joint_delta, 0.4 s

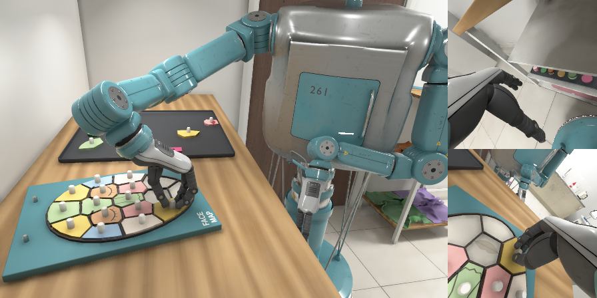R joints 72 32 -47 52 91 -107 -105, 542 -282 841, 0 0 -100, -52 85 0, 10, tips 15 35 124, 24 58 126, 7 60 125. L joints 16 10 -75 109 -20 -93 73, 267 -21 654, -14 0 -99, -99 0 14, 96, tips 15 12 123, 21 -106 124, 4 -106 125. Torso joints 241. Base. Camera 975 -53 1181, -87 -26 -42, -31 95 6

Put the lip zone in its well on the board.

R473622484707604530633507t500497500i500505500m500503500 L500500500503499497499500 T499 B500500500
